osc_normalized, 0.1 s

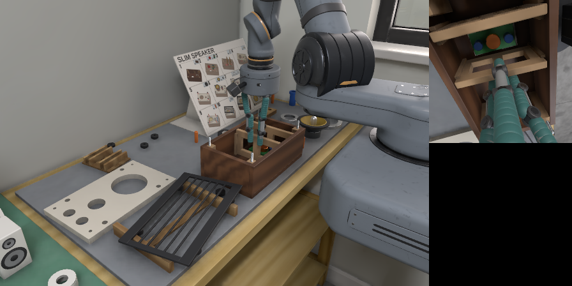R 447 -151 97, -1 -1 -100, -88 -48 2, 19. Base. Camera 20 584 524, 55 -70 -47, -79 -62 0

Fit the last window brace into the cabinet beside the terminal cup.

[0.000, -0.001, 0.004, 0.000, 0.000, 0.000, 0.78, 0.000, 0.000, 0.000]
